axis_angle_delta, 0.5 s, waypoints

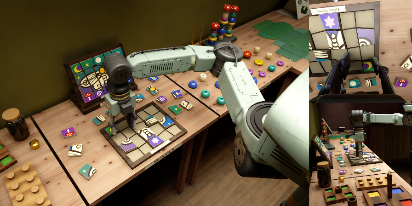R 645 96 743, -1 0 -100, 15 99 0, 57. Base. Camera 151 433 1418, 52 -51 -69, -68 -73 3

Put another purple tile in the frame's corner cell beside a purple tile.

position: 13.7 14.2 -0.9; rotation: -0.02 -0.08 -1.00 4.8
base: 0.0 0.0 0.0
